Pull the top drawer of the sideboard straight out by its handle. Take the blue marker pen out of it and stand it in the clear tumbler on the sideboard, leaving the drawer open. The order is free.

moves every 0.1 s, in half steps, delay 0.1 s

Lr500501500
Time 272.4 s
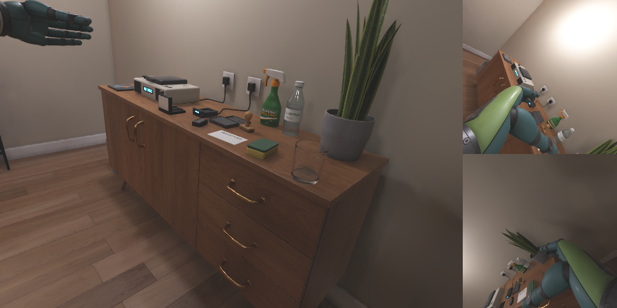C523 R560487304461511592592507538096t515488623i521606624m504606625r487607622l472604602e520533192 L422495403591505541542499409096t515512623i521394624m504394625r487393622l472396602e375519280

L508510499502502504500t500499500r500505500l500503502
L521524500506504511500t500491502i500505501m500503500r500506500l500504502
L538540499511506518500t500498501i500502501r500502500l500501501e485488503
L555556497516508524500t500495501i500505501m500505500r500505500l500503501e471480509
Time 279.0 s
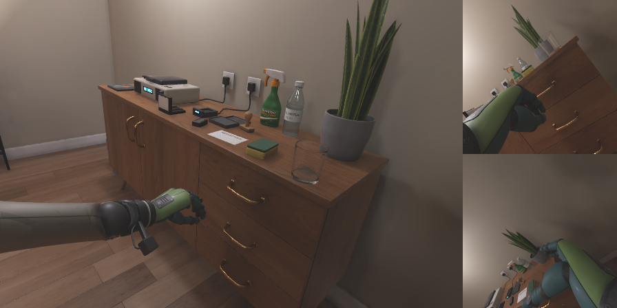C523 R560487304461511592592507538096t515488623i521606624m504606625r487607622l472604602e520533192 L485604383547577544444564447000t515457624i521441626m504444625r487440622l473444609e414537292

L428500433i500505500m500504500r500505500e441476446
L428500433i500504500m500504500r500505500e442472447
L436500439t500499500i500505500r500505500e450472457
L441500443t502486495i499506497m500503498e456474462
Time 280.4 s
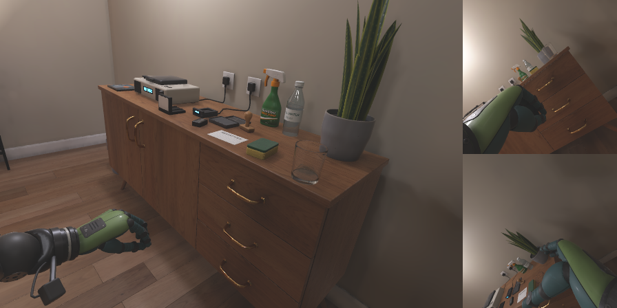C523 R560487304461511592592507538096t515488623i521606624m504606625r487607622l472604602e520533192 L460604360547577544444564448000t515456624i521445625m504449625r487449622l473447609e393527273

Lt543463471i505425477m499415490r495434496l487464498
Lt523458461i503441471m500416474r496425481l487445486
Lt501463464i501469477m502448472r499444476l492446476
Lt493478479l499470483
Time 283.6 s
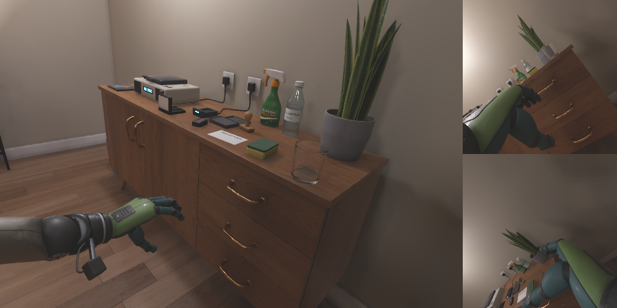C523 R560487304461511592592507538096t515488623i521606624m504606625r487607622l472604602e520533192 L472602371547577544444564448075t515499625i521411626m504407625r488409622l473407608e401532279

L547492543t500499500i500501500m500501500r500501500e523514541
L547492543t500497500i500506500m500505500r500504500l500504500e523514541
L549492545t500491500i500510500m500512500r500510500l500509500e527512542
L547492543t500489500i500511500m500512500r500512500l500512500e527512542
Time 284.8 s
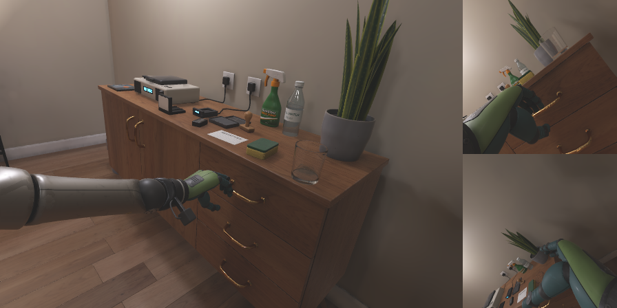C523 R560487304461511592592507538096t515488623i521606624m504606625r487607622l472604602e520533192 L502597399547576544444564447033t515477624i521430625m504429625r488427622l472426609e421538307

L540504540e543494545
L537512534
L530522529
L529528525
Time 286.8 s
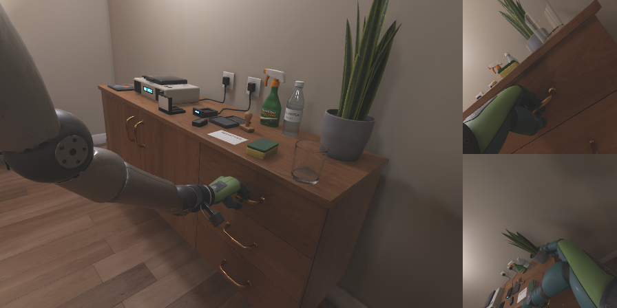C523 R560487304461511592592507538096t515488623i521606624m504606625r487607622l472604602e520533192 L517607412547577544444564447005t515462624i521438625m504446626r487443623l472429609e445533326

Lt501495498i500504499m500502499r500502499
Lt502485493i500510497m500504497r500503499l500501500
Lt503475486i499515494m500507495r500505498l500502500
L494502495t503475486i499516494m501508495
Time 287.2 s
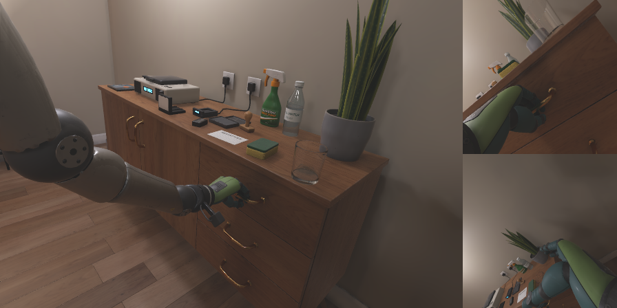C523 R560487304461511592592507538096t515488623i521606624m504606625r487607622l472604602e520533192 L517608412547577544444564447000t516454622i521439625m504449625r487443622l472429609e445533326

L489502488t502487493i499511496m501505498l500502500
L482502481t501497498i500507498m500502499r501502500
L473502474t499506502i500503500m500501500r501501500l501501500
L463504466t498511503i500500501m500499500r500501500
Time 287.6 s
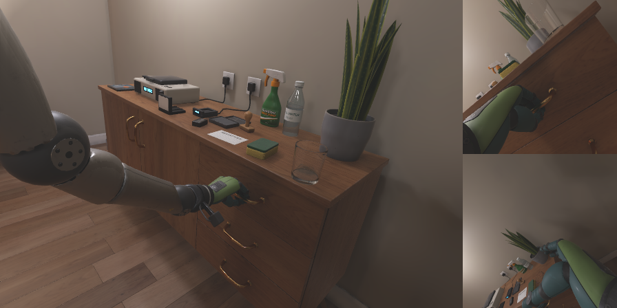C523 R560487304461511592592507538096t515488623i521606624m504606625r487607622l472604602e520533192 L516607412547577544444564447000t517447619i521439625m504449625r487443622l472429609e443534324

L457504458t499510504i500501500r500502499l500501500
L454502455t499503501i500505498m500502499r500503499l500501500
L451502455t501487495i499512496m500506498r501505498
L444502449t504474487i499518493m500509496r501506498l500502499
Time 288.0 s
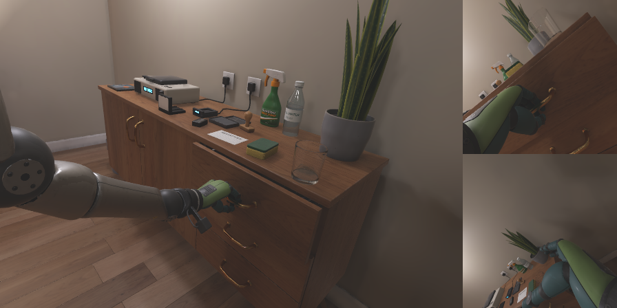C523 R560487304461511592592507538096t515488623i521606624m504606625r487607622l472604602e520533192 L509607405547577544444564447000t515456622i522437626m504447625r487442622l472429610e435537315

L435502438t503477488i499517494e437508432
L427504432t501489494i499512496m501505497r500504499l500502500e432504428
L425504430t503485491i498516494m501506497r500504498
L425502430
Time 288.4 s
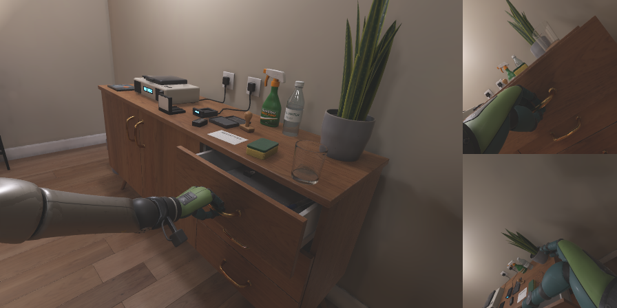C523 R560487304461511592592507538096t515488623i521606624m504606625r487607622l472604602e520533192 L497607393547577544444564448000t516445618i522440625m504450624r488444622l472430609e423539302

L424502432l500502500e443488432
L423502430i499517494e439484439
L424502432m501506497r500503499e440480441
L424502432l501503500e443476443
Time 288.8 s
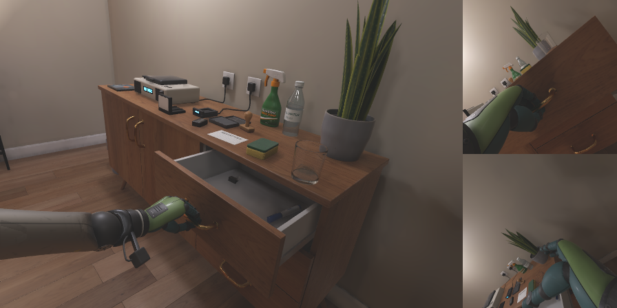C523 R560487304461511592592507538096t515488623i521606624m504606625r487607622l472604602e520533192 L482607379547577544444564448000t516445618i521439625m504450624r488445621l472430609e411537289

L427502434e447474449
L433502440i499517493e454476455
L442502447e463478463
L456502462l500502499e473482474
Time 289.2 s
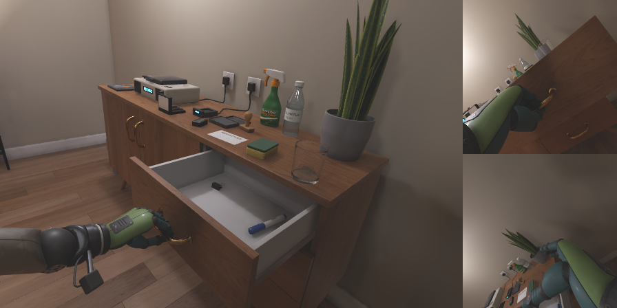C523 R560487304461511592592507538096t515488623i521606624m504606625r487607622l472604602e520533192 L468608366547577544444564448000t516445618i521440625m504451624r487445621l473431610e400532279

L470502474e480486483
L481500486e488492490
L490500494e494496495
Le498498496
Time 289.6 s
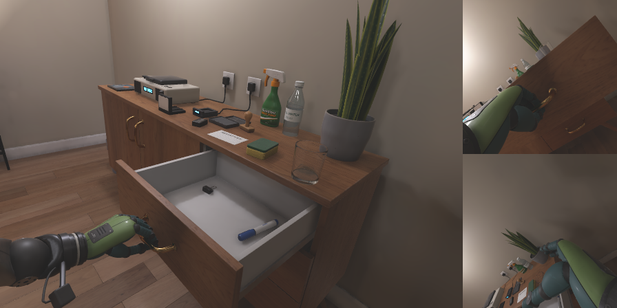C523 R560487304461511592592507538096t515488623i521606624m504606625r487607622l472604602e520533192 L462608361547577544444564448000t516445618i520440625m504451624r487445621l472431609e395529275

hold
Lt502487493i500514495m501504498r501502500l500501500
Lt501495497i500505498m500502499r500501500
Lt500501500i500499500m500499500r500499500l500499500
Li499499500l500499500
Lt500502500i499499500m500498500r500498499l500498500
Lt499503501i500499500m500498500r500498499l500498500
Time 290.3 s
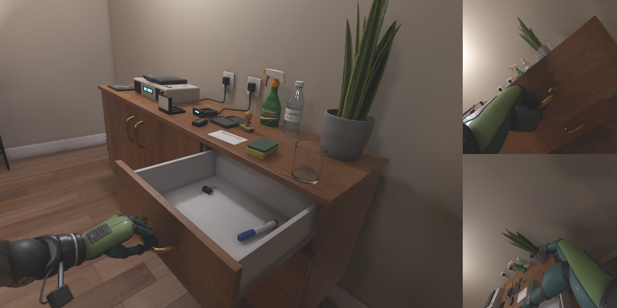C523 R560487304461511592592507538096t515488623i521606624m504606625r487607622l472604602e520533192 L462608360547577544444564448000t516446618i520437625m504449624r487443621l472430609e395529275

Lt499509502i500496500m500493500r500495500l500495500
Lt499520505i500491500m500485501r500494500l499491500
Lt499526505i500488500m500477501r500490500l500488500
Lt499521504i501493500m500486501r500490500l500493500
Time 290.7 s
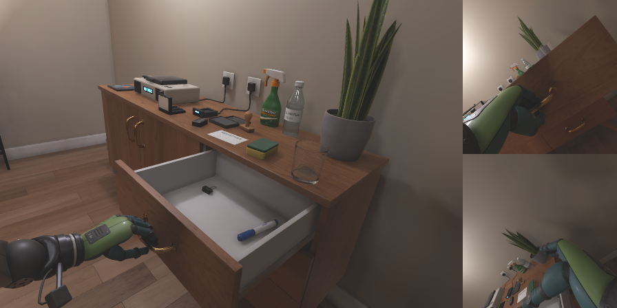C523 R560487304461511592592507538096t515488623i521606624m504606625r487607622l472604602e520533192 L461608360547577544444564447010t515459622i520430626m504438625r487437621l472422609e395529275

Lt500513502i501498500m500495500l501499500
Li500502500m500501500l500504500
Lt500503500i500504500r500499501l500504500
L500492500i500503500l500504500
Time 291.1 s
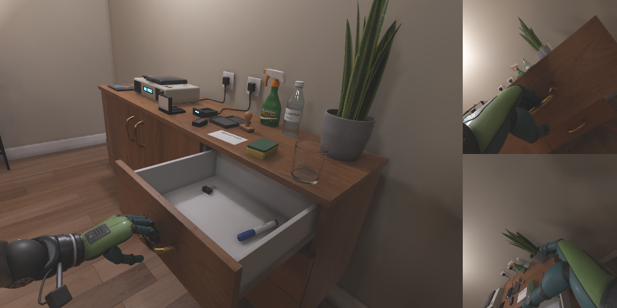C523 R560487304461511592592507538096t515488623i521606624m504606625r487607622l472604602e520533192 L461608360547577544444564447034t515476625i521426626m504428625r487429621l472419609e395529275

L498482499t500502500i500501500m500499500r500499500l500503500
L492468493t500502500i500499500l500503500
L488458487t500503500i500498500m500498500r500498500
L479448479t500503500i500497500m500497500r500497500l501500500e459468467
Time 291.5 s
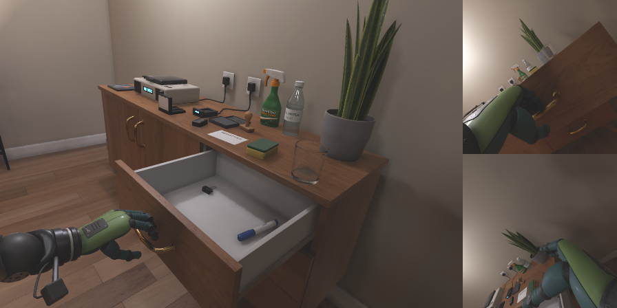C523 R560487304461511592592507538096t515488623i521606624m504606625r487607622l472604602e520533192 L460603359547577544444564447035t515478624i521428626m504428625r487428621l472423609e393527273

L473440474i500498500m500498500r500498500l500499500e455460464
L473428476t500503500i500497500m500497500r500497500l500497500
L479420482t500502500i500498500l500498500
L485430487t500503500i500498500m500498500r500497500l500498500
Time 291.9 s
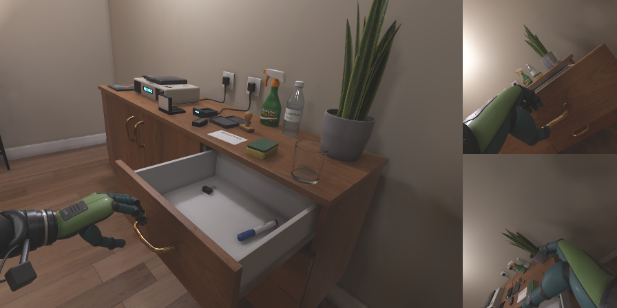C523 R560487304461511592592507538096t515488623i521606624m504606625r487607622l472604602e520533192 L455588354547577544444564447042t515481624i521425626m504424625r487424622l473422609e384519265

L489448491
L494470495m500499500
L498490499
hold
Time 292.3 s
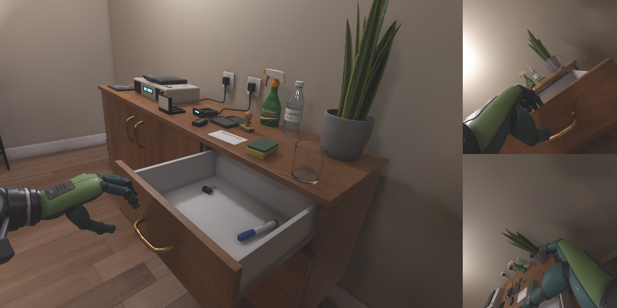C523 R560487304461511592592507538096t515488623i521606624m504606625r487607622l472604602e520533192 L453579352547577544444564447046t515484624i521423626m504423625r487422621l473421609e378512261

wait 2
Lt500503501i499496501m500503499r500501500
Lt500511501i498487501m501517490r500510498l501505500
Lt500520500i496481500m501531471r501530480l503522493
Lt500523498i495477497m502528461r502535460l506539474
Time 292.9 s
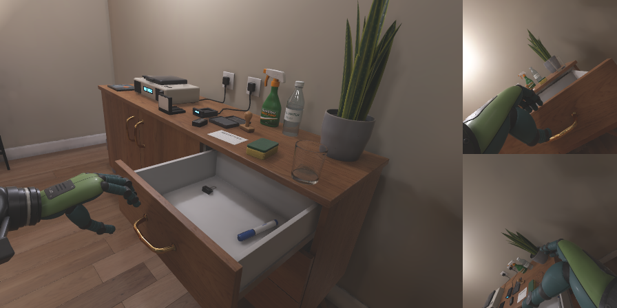C523 R560487304461511592592507538096t515488623i521606624m504606625r487607622l472604602e520533192 L453579352547577544444564447049t515488625i520418627m504429622r487425621l473422609e378512261

Lt500518498m501513466r503523451l505532458
Lm501504482l503516463
Lm501502493l500502478
Li500499500m500501494r500500496l500500494
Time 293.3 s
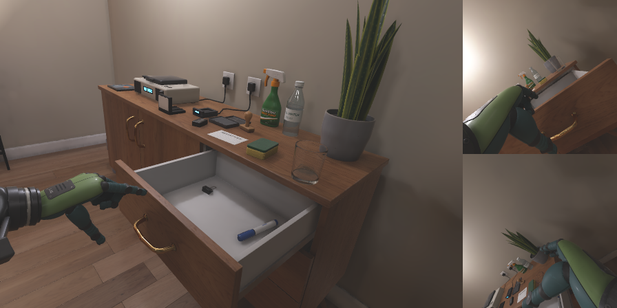C523 R560487304461511592592507538096t515488623i521606624m504606625r487607622l472604602e520533192 L453579352547577544444564447071t515512623i515395624m506456580r490460570l479462569e378512261

Ll501500498
Ll501500498
Lt500494502i500502501l500499497
L509494502502506504500t501493501i500505501
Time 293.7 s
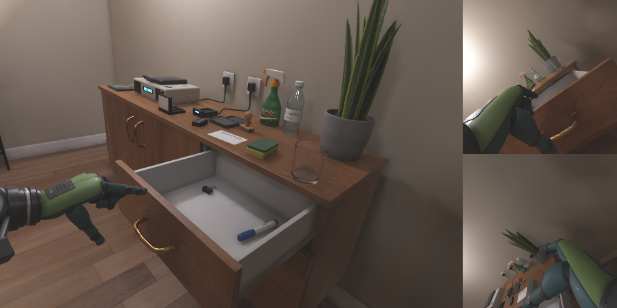C523 R560487304461511592592507538096t515488623i521606624m504606625r487607622l472604602e520533192 L453579352547577544444564447072t515512623i515394624m506457574r490460566l479462562e378512261

L516484506503512508500t501492501i500506502e480498523
L526474509506520511500t500495500i500508501e459494547
L535466512508528515500t500495500i500508500e439490577
L541462514507530517500t500495500i500509499e434486601
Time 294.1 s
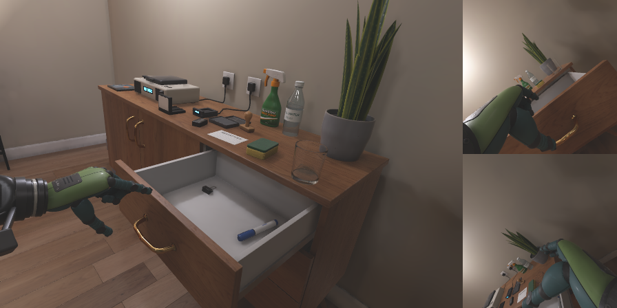C523 R560487304461511592592507538096t515488623i521606624m504606625r487607622l472604602e520533192 L457576353547578542437563454059t515503624i515401626m506457574r490460566l478461560e373512266

L542462515507532517500t500494500i500504500e435482621
L542466515510532516500t500495499i500506494e443476639
L542470518510530516500t500494495i500506493
L544476519508530515500t500495493i500504492
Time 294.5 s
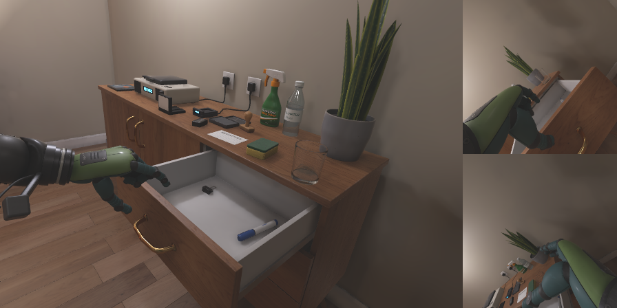C523 R560487304461511592592507538096t515488623i521606624m504606625r487607622l472604602e520533192 L464569356546581537422557472050t515498624i515410625m506457574r490460566l478461560e360508292

L544480522508532515500t500495491i500505491
L544488525507532517500t501491486i500504492
L546492526508532518500t500493490i500506492
L545498528510530516500t500493493i501504495
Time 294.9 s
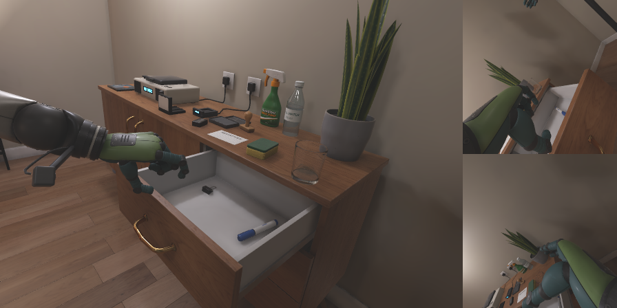C523 R560487304461511592592507538096t515488623i521606624m504606625r487607622l472604602e520533192 L475564361544585531411547498035t516488613i515419612m506457574r490460566l478461560e358499330

L543502529508528515500i501504498
L540508527507526514500t501496499i501504500
L533514523505522512500t500498499i500503499
L530514518505522510500t500501500i500501500
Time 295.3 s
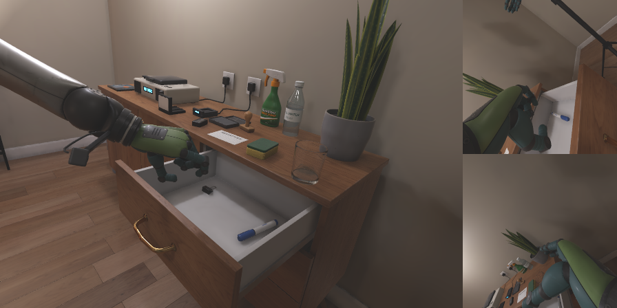C523 R560487304461511592592507538096t515488623i521606624m504606625r487607622l472604602e520533192 L484565367540587528408535519025t516481606i516425608m506457574r490460566l478461560e370489358

L531516516505520510500t499500500i500502500
L532520515505520510500t500496499i501505499m500500498r500500498l501500498
L531522516506520511500t500499500i500501500m501500500r500500499l501500500
L532528515505520512500t501500500m500500501r500500501
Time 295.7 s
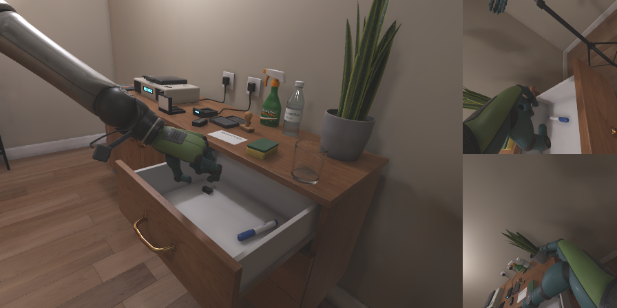C523 R560487304461511592592507538096t515488623i521606624m504606625r487607622l472604602e520533192 L491569370537589526410527534022t516480606i517428607m506457574r490460566l479461559e382484370

L537536516505524512500r500500501l500500501
L540542518507526514500
L543550521508528515500
L545556521508530518500e598512521
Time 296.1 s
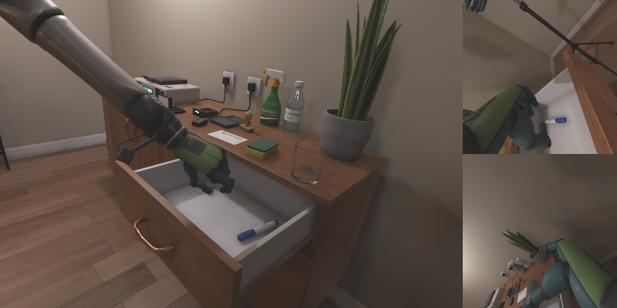C523 R560487304461511592592507538096t515488623i521606624m504606625r487607622l472604602e520533192 L498576374533591524415517550022t517479606i517428607m506457574r490460566l479461559e399481380

L550564519510532519500
L548568518510530519500
L550568519510530516500
L548566518508530515500
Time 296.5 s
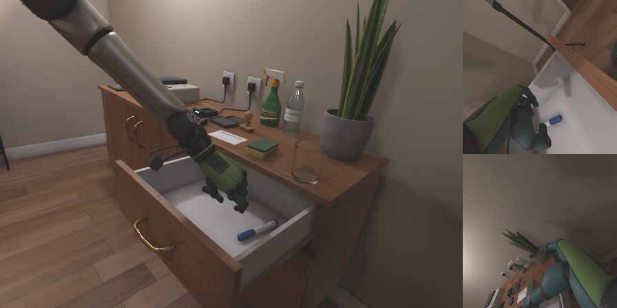C523 R560487304461511592592507538096t515488623i521606624m504606625r487607622l472604602e520533192 L508590379526594524427503569022t517480606i517428607m506457574r490460566l479461559e420486382

L539554516507524514500
L529540512506518511500
L515522507503510505500
L504508501
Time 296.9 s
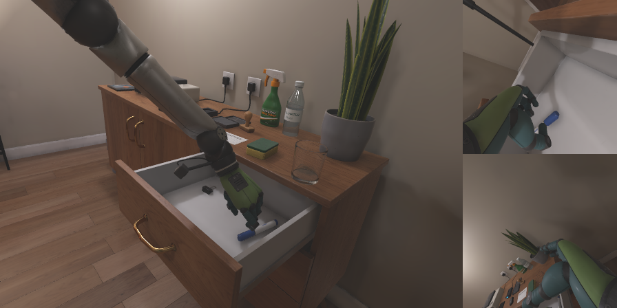C523 R560487304461511592592507538096t515488623i521606624m504606625r487607622l472604602e520533192 L516601382522595524440493580022t517480606i517428607m506457574r490460566l479461560e437495377

hold
hold
L503512503
L505524504
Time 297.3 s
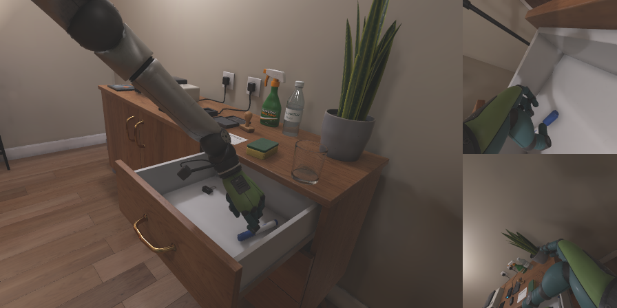C523 R560487304461511592592507538096t515488623i521606624m504606625r487607622l472604602e520533192 L517603382521595524443492582022t517480606i517428607m506457574r490460566l479461560e439496376

L506540505502498501500
L506548508
L507544504500498500500
L503534503
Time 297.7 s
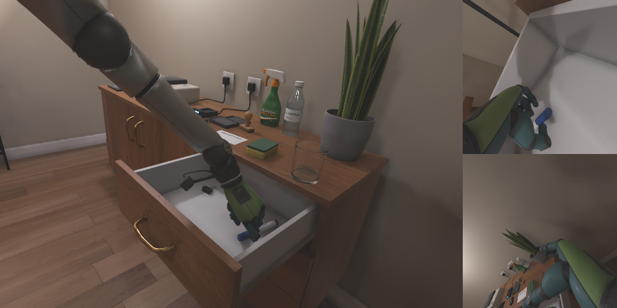C523 R560487304461511592592507538096t515488623i521606624m504606625r487607622l472604602e520533192 L518611384520595525442491581022t517480606i517428607m506457574r490460566l479461560e443502371

L502520501
L500512500t500497500i500503500
L502506501t500495500i500505500
L500504500
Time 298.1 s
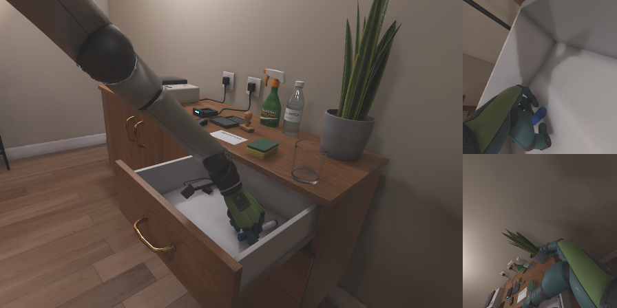C523 R560487304461511592592507538096t515488623i521606624m504606625r487607622l472604602e520533192 L519616384520595525442492581020t517478606i517429608m506457574r490460566l479461560e447507366

L499502502t500497500i500505500
Li500505500
Lt501498500i501505500
Lt501497500i501505500
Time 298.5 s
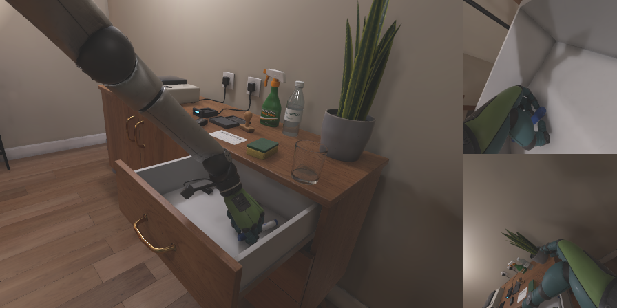C523 R560487304461511592592507538096t515488623i521606624m504606625r487607622l472604602e520533192 L519616384520595525442491581013t517474606i517435608m506457574r490460566l479461560e447508365

Lt501497500i501505500
Lt500496500i500505500
Lt500501500i500501500
Lt500498499i500503498m500500499r500500499l500500499
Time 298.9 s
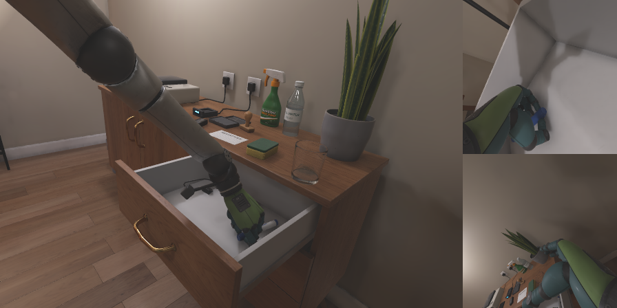C523 R560487304461511592592507538096t515488623i521606624m504606625r487607622l472604602e520533192 L519616384520595525442491581008t518471607i518439608m506457574r490460566l479461560e447508365

Lt500495497i501506496m500500497r500500497l500500497
Lt500492497i501507496l501500497
Lt500494498m500500497r500500497
Lt500494498i501509496m500500497r500500497l501499498
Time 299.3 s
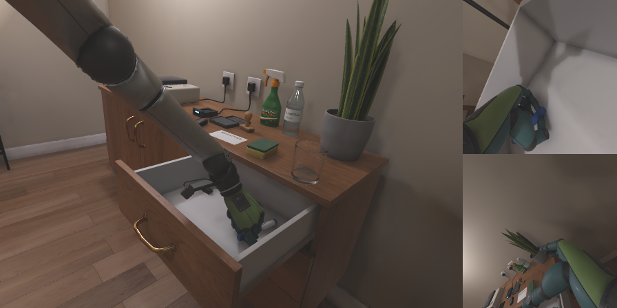C523 R560487304461511592592507538096t515488623i521606624m504606625r487607622l472604602e520533192 L519616384520595525442491581007t518469606i518439608m506457572r490460563l479461557e447508365

Li502509496m500500497l501499498
Lm500500497r500500497l500500498
L500500500m500500497l500500498
L500492500m500500497r500499497l500500498
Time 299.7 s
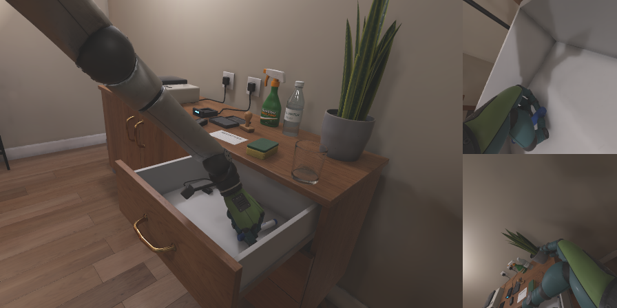C523 R560487304461511592592507538096t515488623i521606624m504606625r487607622l472604602e520533192 L519616384520595525442491581006t518469606i518439608m506457568r490460560l479460554e447508365

L498480499
L495456496m500500497r500499498l500499498
L494432489497498500500
L486422480492492501500
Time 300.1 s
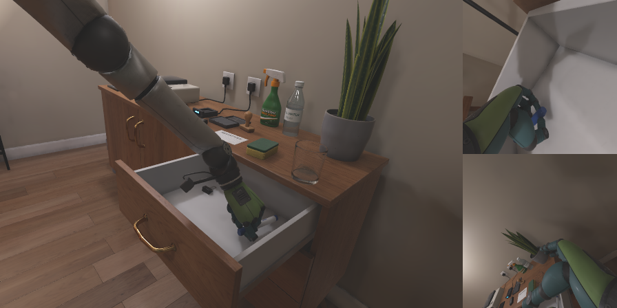C523 R560487304461511592592507538096t515488623i521606624m504606625r487607622l472604602e520533192 L518609383520595525441491581006t518469606i519439608m506457564r490459557l479459552e443503370

L479416469485484503500m500498499r499499499l500499499e451428550
L475418462478480504500e454428544
L474422459475476505500
L474426459475476505500r500498499
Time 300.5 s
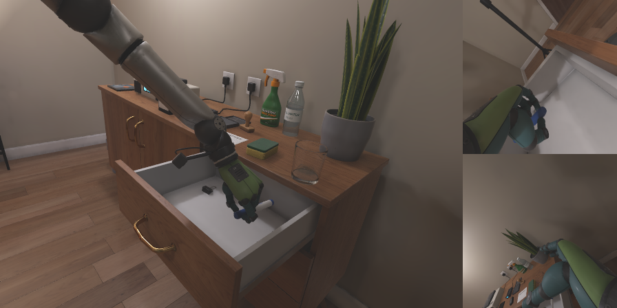C523 R560487304461511592592507538096t515488623i521606624m504606625r487607622l472604602e520533192 L513592376516598515432499573007t518469606i519439608m506455563r490458556l478458551e432488381

L476424461475476505500
L480424465474474506500e463444518
L485426471474474506500e468448515
L494426479475474505500e472454511
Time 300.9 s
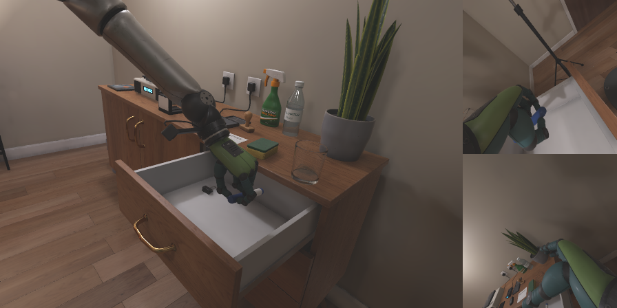C523 R560487304461511592592507538096t515488623i521606624m504606625r487607622l472604602e520533192 L508575367511599500419509558007t518469606i519439608m506455563r490457556l478458551e423476386

L502426486475474505500e475458507
L511428494475476505500e482464506
L517428502472476505500e483472504
L525430508475476505500e487480502
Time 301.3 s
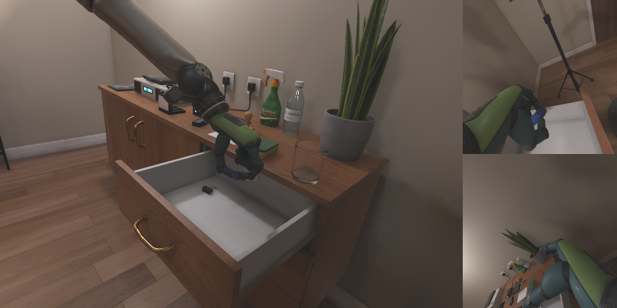C523 R560487304461511592592507538096t515488623i521606624m504606625r487607622l472604602e520533192 L509559364509598482409515539007t518469606i519439608m506455563r490457556l478458551e418467388

L532430515475474505500
L540430521475474505500
L545432528475474505500e506488502
L549434529475476505500e511492502
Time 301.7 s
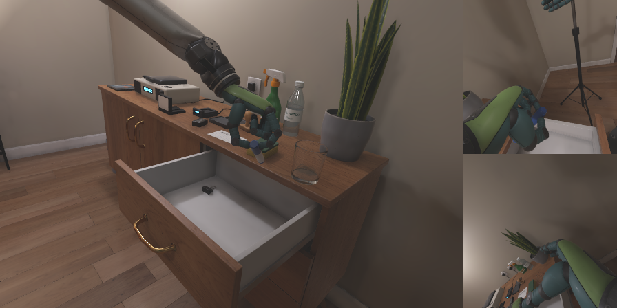C523 R560487304461511592592507538096t515488623i521606624m504606625r487607622l472604602e520533192 L517544367511593466403518518007t518469606i519439608m506455563r490457556l478458551e416462388

L550436530475476505500e517496502
L558438531475474505500e524494502
L556446530478474504500e527498502
L562452530476474503500e533504502
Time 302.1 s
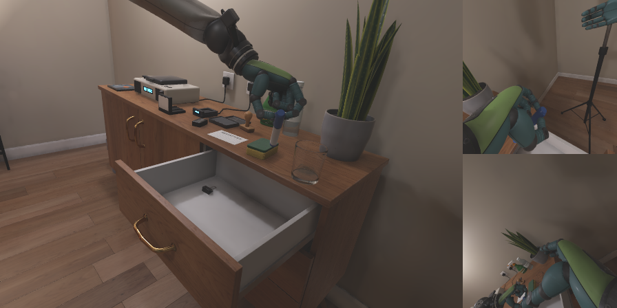C523 R560487304461511592592507538096t515488623i521606624m504606625r487607622l472604602e520533192 L528530373515586451401515496007t518469606i519439608m506455563r490457556l478458551e420461389

L565462529475474505500e540510500
L571470527475474505500e549516498
L574480527475474505500e555522495
L580490527475474505500e563526491
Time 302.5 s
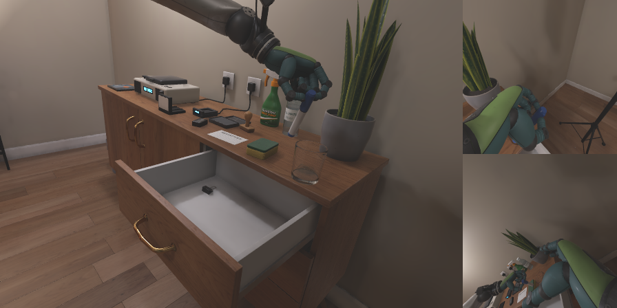C523 R560487304461511592592507538096t515488623i521606624m504606625r487607622l472604602e520533192 L541522378522578441403510478007t518469606i519439608m506455563r490457556l478458551e428463389

L583494524478476504500e567526487
L567498518482480503500e556524487
L546500514487484502500e539516489
L525502508
